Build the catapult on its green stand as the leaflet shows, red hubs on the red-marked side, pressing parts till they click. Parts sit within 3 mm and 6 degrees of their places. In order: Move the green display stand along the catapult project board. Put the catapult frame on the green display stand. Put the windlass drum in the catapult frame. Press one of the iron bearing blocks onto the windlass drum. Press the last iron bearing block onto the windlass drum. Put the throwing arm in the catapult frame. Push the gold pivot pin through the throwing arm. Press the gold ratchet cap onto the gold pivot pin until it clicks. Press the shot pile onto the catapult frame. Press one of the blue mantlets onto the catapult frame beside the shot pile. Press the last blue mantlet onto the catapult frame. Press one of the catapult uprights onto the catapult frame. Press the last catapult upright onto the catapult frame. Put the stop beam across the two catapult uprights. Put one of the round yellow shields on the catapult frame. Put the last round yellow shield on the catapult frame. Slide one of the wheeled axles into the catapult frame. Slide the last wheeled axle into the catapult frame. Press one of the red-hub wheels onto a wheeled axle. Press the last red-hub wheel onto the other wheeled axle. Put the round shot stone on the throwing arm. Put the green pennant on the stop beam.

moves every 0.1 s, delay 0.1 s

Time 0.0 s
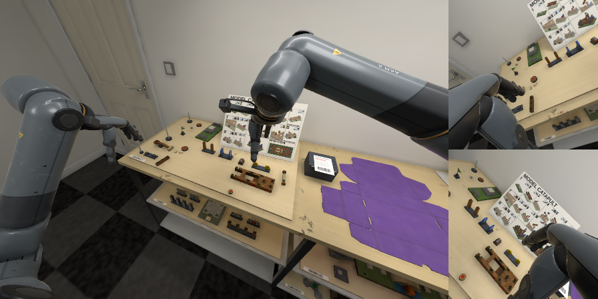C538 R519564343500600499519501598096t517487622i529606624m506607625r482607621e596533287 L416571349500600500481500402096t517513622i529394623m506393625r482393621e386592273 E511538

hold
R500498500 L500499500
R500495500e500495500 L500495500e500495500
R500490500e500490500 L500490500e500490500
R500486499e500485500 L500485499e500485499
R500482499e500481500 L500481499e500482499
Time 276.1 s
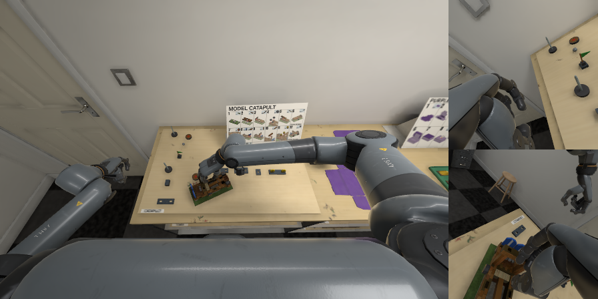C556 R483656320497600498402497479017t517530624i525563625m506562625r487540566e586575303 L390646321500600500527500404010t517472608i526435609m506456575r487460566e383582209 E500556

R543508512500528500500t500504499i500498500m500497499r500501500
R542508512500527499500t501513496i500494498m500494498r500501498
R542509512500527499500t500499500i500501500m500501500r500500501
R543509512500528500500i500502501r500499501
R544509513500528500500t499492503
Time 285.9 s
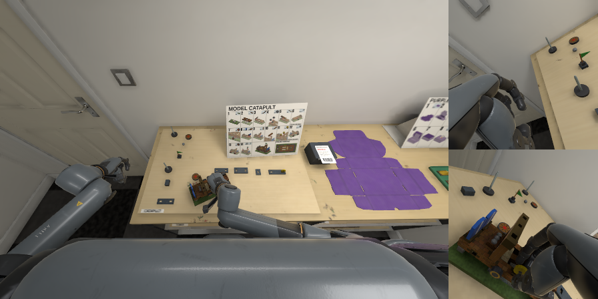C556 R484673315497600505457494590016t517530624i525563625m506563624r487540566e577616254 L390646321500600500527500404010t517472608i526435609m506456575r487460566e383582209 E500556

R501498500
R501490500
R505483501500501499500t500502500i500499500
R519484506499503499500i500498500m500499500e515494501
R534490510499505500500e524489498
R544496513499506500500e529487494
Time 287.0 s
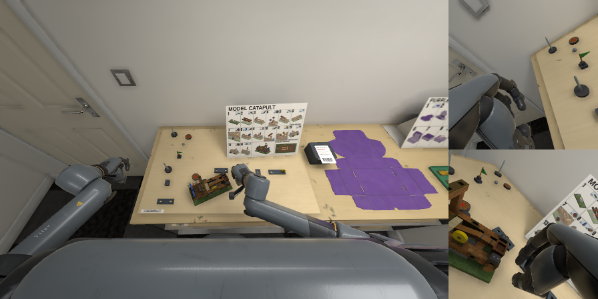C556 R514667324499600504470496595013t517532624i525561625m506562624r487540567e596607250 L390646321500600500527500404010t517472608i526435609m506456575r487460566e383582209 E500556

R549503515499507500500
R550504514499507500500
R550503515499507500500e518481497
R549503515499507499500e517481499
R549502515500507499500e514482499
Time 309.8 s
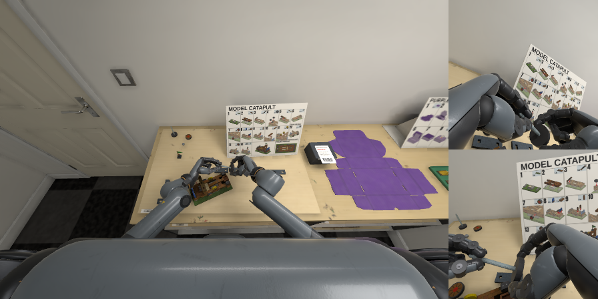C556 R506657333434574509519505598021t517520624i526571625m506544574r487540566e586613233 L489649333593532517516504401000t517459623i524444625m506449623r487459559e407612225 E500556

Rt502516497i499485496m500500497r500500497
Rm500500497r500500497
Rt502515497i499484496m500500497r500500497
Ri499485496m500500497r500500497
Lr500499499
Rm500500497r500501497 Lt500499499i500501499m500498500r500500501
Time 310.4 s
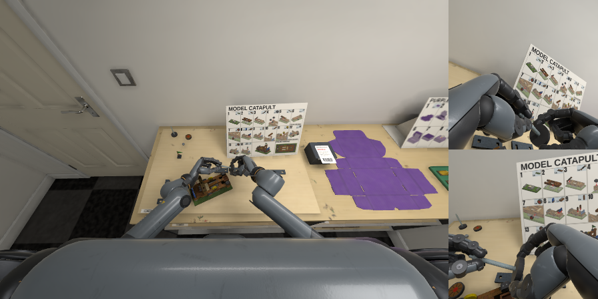C556 R506657333434574509519505598020t516521623i526571625m506544568r487540560e586613233 L489649333593532517516504401000t517459623i524444625m506449623r487458559e407612225 E500556

Lt500506500i500496500m500491501r500501505
Rm500500497r500501498 Lt500511501i501492500m500487501r500502507
Lt500511501i501492500m500488501r500501506
Lm500494501r500500504
Rm500501499r500501499 Lt500503500i500498500
hold
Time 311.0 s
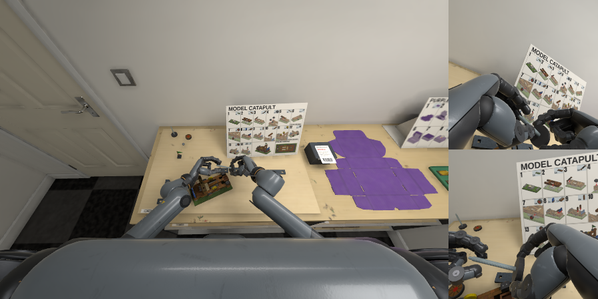C556 R506657333434574509519505598020t516521623i526571625m506544564r487541557e586613233 L489649333593532517516504401017t517470624i525436624m506436624r487460566e407612225 E500556

hold
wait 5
R499503494498504498500t504516497r500501500 L491496500
R499506487496509496500 L480492500500500501500
R497508481494514495500 L467491498499501507500
R496511476492518494500e462507470 L457493497498501513500
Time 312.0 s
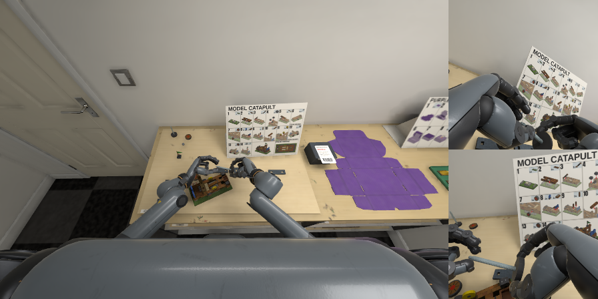C556 R506659330437577511525507597021t516521623i526571625m506545564r486543556e582614228 L484648332593532517516504401018t517471624i525436624m506436625r487460567e403610224 E500556

R495513473490521493500e459504471 L452495497497502517500
R496514472489522494500e458502473 L451497497497502520500
R497514472488522495500e464500480 L451498497497502522500
R497515472487522496500e477500491 L451498497497503522500
R496515472487522497500e488501500 L450498497497503522500
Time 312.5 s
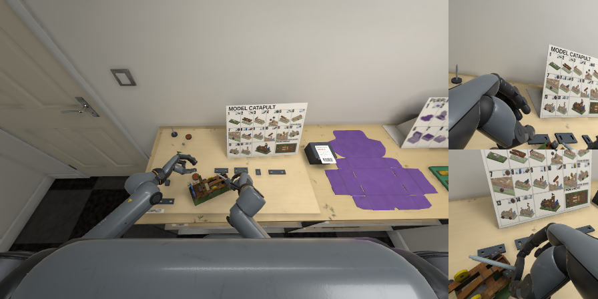C556 R506665317451586517560519577021t517521623i526571625m506545564r486543556e562616213 L458646331578562511512503401018t517471624i525436624m506436625r487460567e391598219 E500556

R496515472487522498500e492502504 L450499497497502522500e476470501
R497515473487521500500e493503505 L451499497498502522500
R498515473487521501500e495503506 L451499497498502522500
R498513476488519501500e496502505 L452499496498502522500
R498512480490516502500e497502505 L452499496498502523500
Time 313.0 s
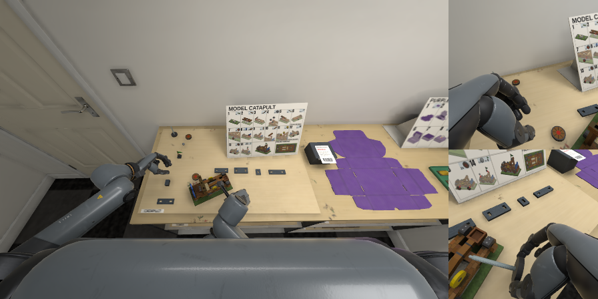C556 R504673301460590514586532540021t517521623i526571625m506545564r486543557e557617214 L430646328546589505507502400018t517471624i525436624m506436625r487460567e379582219 E500556

R498511486492512502500e500502506 L452500497498502523500
R498509491494509502500e503503508 L453500497498502521500
R498508497496505501500e503503510 L459501497499502519500
R498508503498502500500e503503511 L468501497499502515500
R499505503e502502508 L482500498500501509500
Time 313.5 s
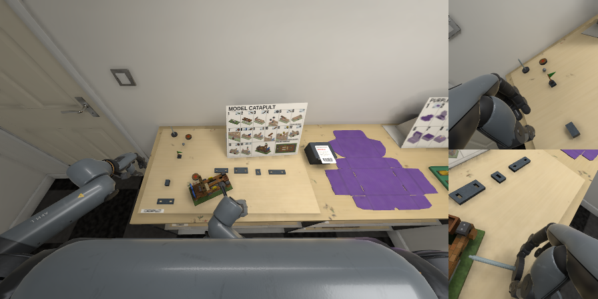C556 R503679294460591511591538517021t517521623i526571625m506545564r486543557e557618218 L403646326508600501502501400018t517471624i525436624m506436625r487460567e375571219 E500556

hold
R500500500 L500500500
R500500500
hold
R499499503501499500500
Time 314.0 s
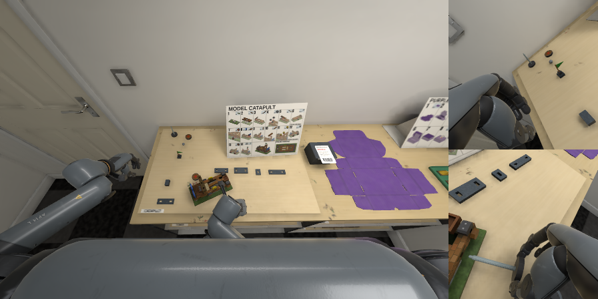C556 R503680295460591511591538516021t517521623i526571625m506545564r486543557e558618220 L398647325500600501501501400018t517471624i525436624m506436625r487460567e374570219 E500556

R499498506501498499500 L500500500
R499499505
R499499502500499500500
R500499500
hold
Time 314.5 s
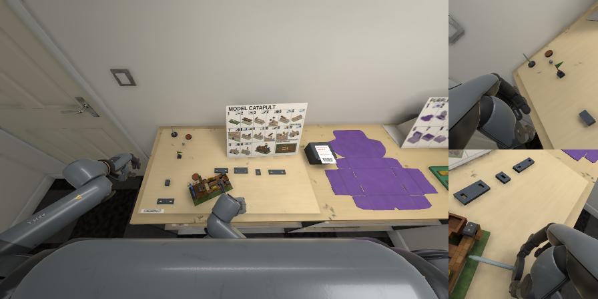C556 R502680297461591511591537519021t517521623i526571625m506545564r486543557e557619221 L398647325500600501501501400018t517471624i525436624m506436625r487460567e374570218 E500556

R500500500
R499500502
R498500505
R498500505
R498500503
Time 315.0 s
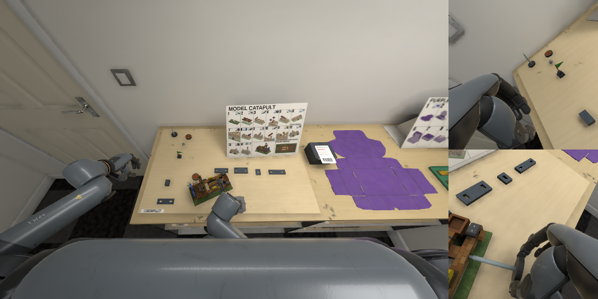C556 R502680298460591511591537519021t517521623i526571625m506545564r486543557e557619222 L398647325500600501501501400018t517471624i525436624m506436625r487460567e374570218 E500556

R499500502
R501500501
R501500501
R500501501
R499501501
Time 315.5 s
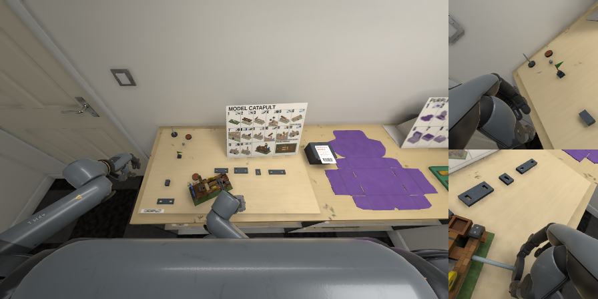C556 R502680299460591511591537519021t517521623i526571625m506545564r486543557e556619223 L398647325500600501501501400018t517471624i525436624m506436625r487460567e374570218 E500556

R499500501
R499499502
R499499503
hold
hold
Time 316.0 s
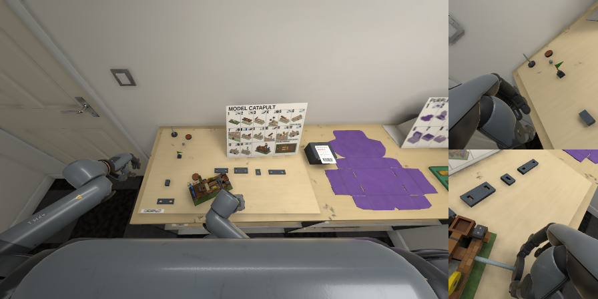C556 R501680300460591511591537519021t517521623i526571625m506545564r486543557e556620224 L398647325500600501501501400018t517471624i525436624m506436625r487460567e374570218 E500556

hold
R498500505
R495500510
R494500513
R494500514
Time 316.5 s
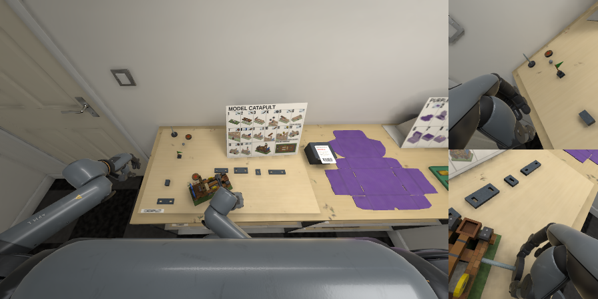C556 R499680303460591511591537519021t517521623i526571625m506545564r486543557e554620226 L398647325500600501501501400018t517471624i525436624m506436625r487460567e374570219 E500556

R495500512
R496500509
R496499509
R496500509
R497500508
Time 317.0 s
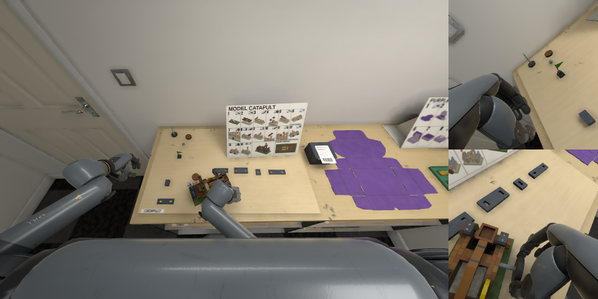C556 R497680309460591510591537519021t517521623i526571625m506545564r486543557e550621231 L398647325500600501501501400018t517471624i525436624m506436625r487460567e374570218 E500556

R498500506
R499500503
hold
hold
Rt502508499i499492499
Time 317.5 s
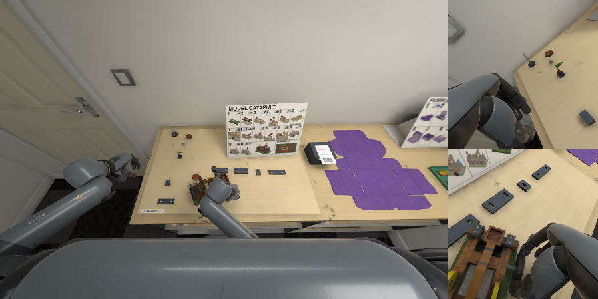C556 R496680311460591511591537519021t517521623i526571625m506545564r486543557e549621233 L398647325500600501501501400018t517471624i525436624m506436625r487460567e374570218 E500556

Rt500499500i500499500
Ri500501500
Rt500498500i500501500
Rt500499500i500502500
Rt500498500i500502500
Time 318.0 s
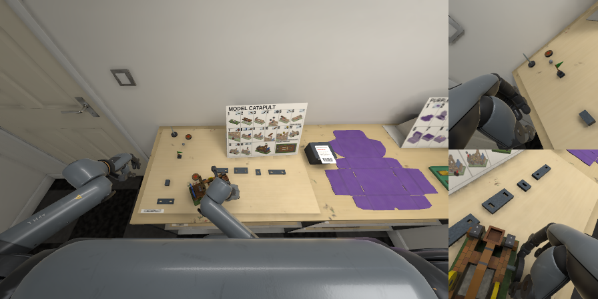C556 R496680311460591511591537519024t517518624i526573625m506545564r486543557e549621233 L398647325500600501501501400018t517471624i525436624m506436625r487460567e374570218 E500556

Rt500495500i500505500m500499504r500498504
Rt500496500m500499507r500497506
Rm500499507r500498507
Rm500500506r500499506
R501500498i500501500m500500504
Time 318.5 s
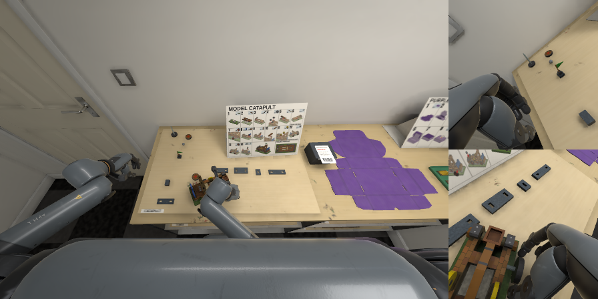C556 R496680311460591511591537519030t516514624i526578625m506543571r487540563e549621233 L398647325500600501501501400018t517471624i525436624m506436625r487460567e374570218 E500556

R502500495m500500503
R503500493r500500501e506500496
R504500492
R498498492
R485493491
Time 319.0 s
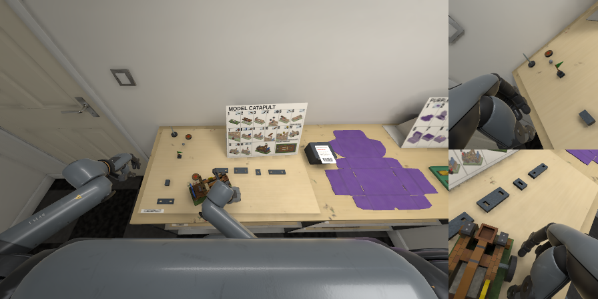C556 R497680308460591511591537519031t516514623i526578625m506543574r487540566e551621231 L398647325500600501501501400018t517471624i525436624m506436625r487460567e374570218 E500556

R480492492
R484494496
R490497500
R495499504
R498500506
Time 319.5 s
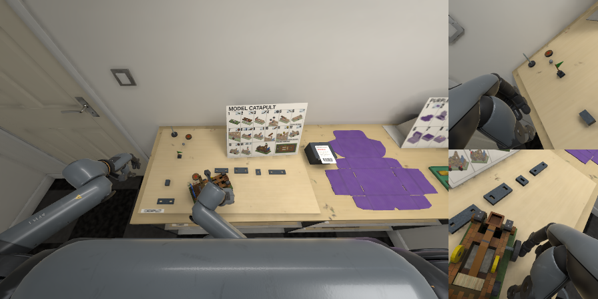C556 R490677306461591511591537519031t516514623i526579625m506543574r487540566e547621231 L398647325500600501501501400018t517471624i525436624m506436625r487460567e375570218 E500556

R498500506
R497500505
R497500505
R498500505
hold
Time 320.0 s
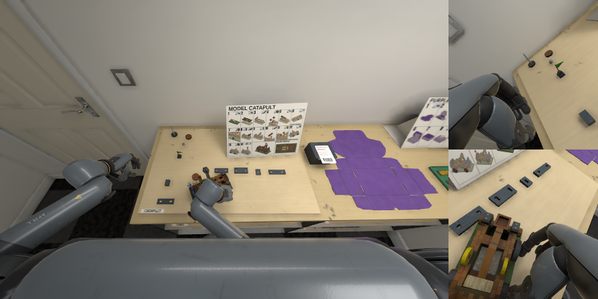C556 R488677309460591511591537519031t516514623i526578625m506543574r487540566e545621233 L398647325500600501501501400018t517471624i525436624m506436625r487460567e374570218 E500556

hold
hold
L502501510
L505503523501499500500
L507505536502498500500
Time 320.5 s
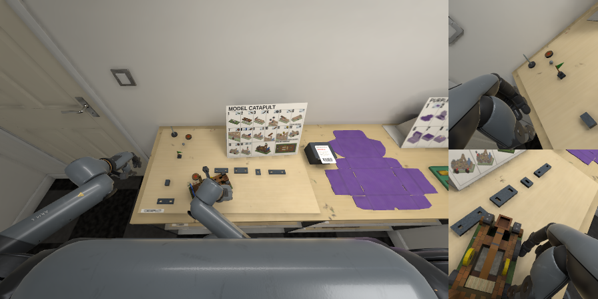C556 R488677310460591511591537519031t516514623i526579625m506543574r487540566e544621234 L398647329500600501502501400018t517471624i525436624m506436625r487460567e374571220 E500556

L509507545503497500500
L511507550503497500500
L512507552503497500500
L512507553504497500500
L512507553504497500500
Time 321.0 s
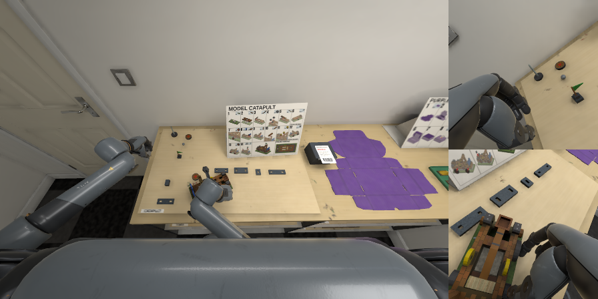C556 R488677309460591511591537519031t516514623i526578625m506543574r487540566e544621234 L403651354500600506507506400018t517471624i525436624m506436625r487460567e379587239 E500556

L511507553504497501500
L511507553504496501500
L511508553504496500500
L512508552504497500500
L511507551504497501500
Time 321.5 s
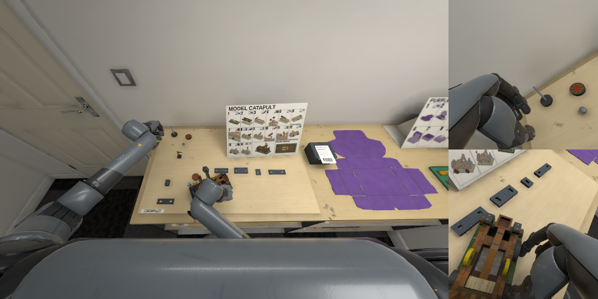C556 R488677309460591511591537519031t516514623i526578625m506543574r487540566e544621234 L409655384499599512513512402018t517471624i525436624m506436625r487460567e393598264 E500556

L510507550503497501500
L509508543503497501500
L507508533503498501500
L504511520
L502513510502499500500
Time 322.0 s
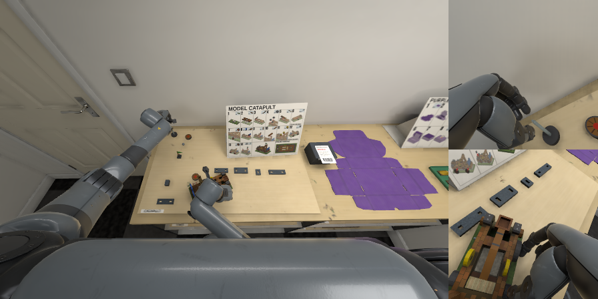C556 R488677309460591511591537519031t516514623i526578625m506543574r487540566e544621234 L413659407497599516517516403018t517471624i525436624m506436625r487460567e410597287 E500556

L500509503
hold
hold
hold
hold
hold
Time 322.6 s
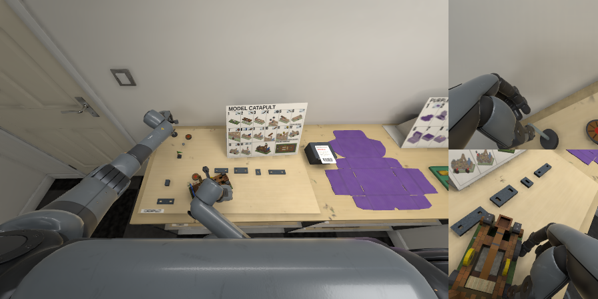C556 R488677309460591511591537519031t516514623i526579625m506543574r487540566e544621234 L414662409497598517518517403018t517471624i525436624m506436625r487460567e415597290 E500556

Ri500500499 L497509503
L495517506
L497517504500500501500
Ri500500501 L499514502
Ri500500501 L500511500
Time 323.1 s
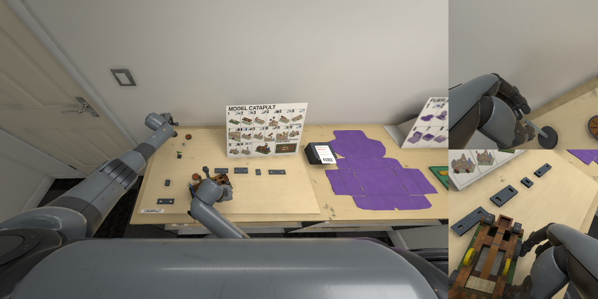C556 R488677309460591511591537519031t516514623i526578624m506543574r487540566e544621234 L412668410497599517518517403018t517471624i525436624m506436625r487460567e420596294 E500556

L500508499
hold
L500501500
hold
Lt500495500i500504500m500506500
L500500500
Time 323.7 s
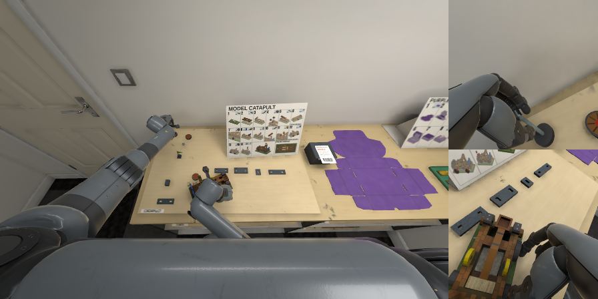C556 R488677309460591511591537519031t516514623i526578625m506543574r487540566e544621234 L412671410496598517518517403018t517470624i525436624m506436625r487460567e424595296 E500556

Lt500495500i500504500m500506500
Lt500496500i500504500m500506499
Lt500496500i500504500m500506500
Lt500496500i500505500m500505500
Lt500496500i500505500m500504500
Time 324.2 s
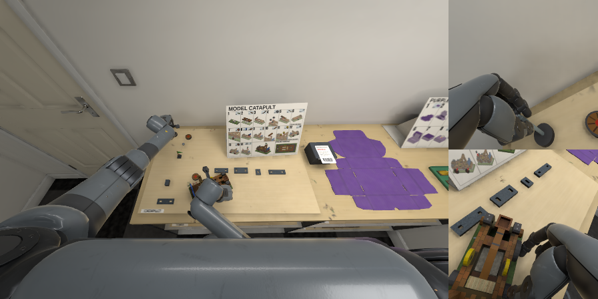C556 R488677309460591511591537519031t516514623i526578625m506543574r487540566e544621234 L412671411496598517518517403003t517463624i524442625m506446625r487460567e424595296 E500556

Lt500495500i500505500
L500498500t500498499i500501499
L500496500t501495498i500502499m500503499r500500498
L499493500r500500497
L499490500t501494498i500504499m500503498
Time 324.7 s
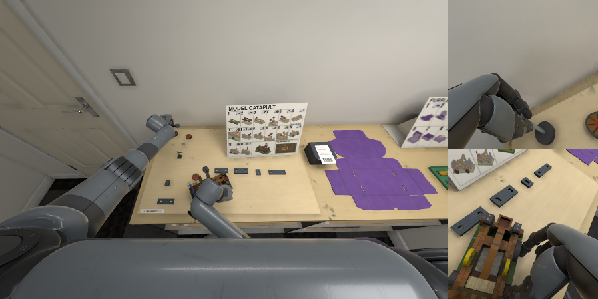C556 R488677309460591511591537519031t516514623i526578625m506543574r487540566e544621234 L412670410496598517518517403000t517461623i524445625m506449625r487459566e423595295 E500556

L500491500r500500497
Lm500502499r500500497
Lr500500497
Lr500500497
Lm500502499
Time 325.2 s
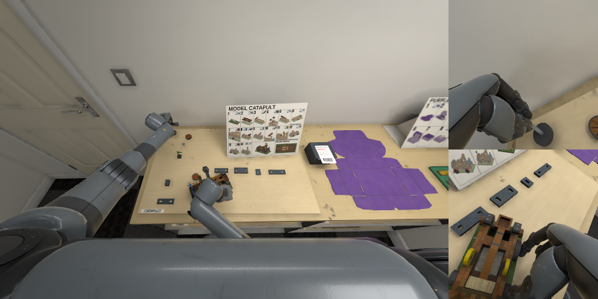C556 R488677309460591511591537519031t516514623i526578625m506543574r487540566e544621234 L412667411496598517518517403000t517460623i524446625m506450624r487459561e420596294 E500556

R501496497i500501500 L500493500r500499498
R503490493501499499500 L500482500500500499500e484498495
R504478491502497499500e509500494 L499469500500500498500
R503465494502494499500e509500497 L499457499500500498500
R501455498503492498500e506501501 L501450496500500496500
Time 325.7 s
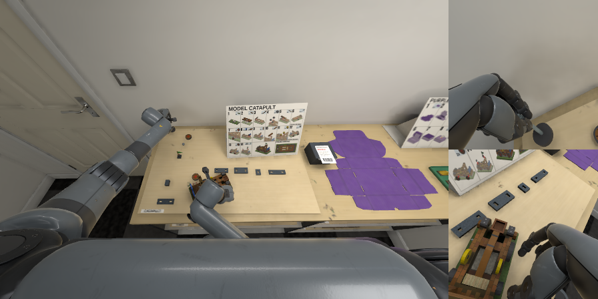C556 R489670307461591511591536522031t516514623i526579625m506543574r487540566e546621232 L412657411498598517518517403000t517460623i524446625m506451624r487458559e414595292 E500556

R501451502505490497500e505501505 L504448491500501493500
R501457507507486497500e511502510 L510458480500502488500
R501470514509481498500 L518474466501502483500
R502484518511477498500 L523489455501502480500
R503494520512477498500 L525497451501503479500
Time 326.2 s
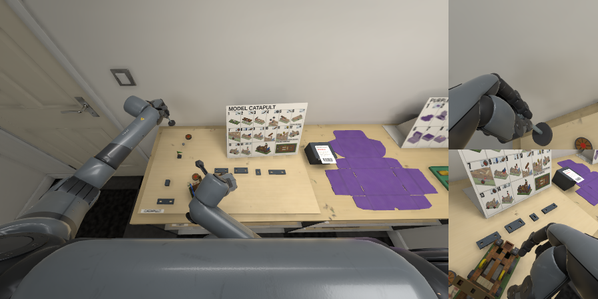C556 R490649311461591512582528551031t516514623i526579625m506543574r487540566e552622236 L419637399519596519519515403000t517460623i524446625m506451624r487458559e399595280 E500556

R503499521512477500500 L526500451501503478500
R503500522511477502500e538494514 L526502452501503478500
R504500522511477502500e540491514 L526502452500503478500
R504500523512477503500e539488513 L526502452500502478500
R503500522511477505500e537487513 L526503451501502478500
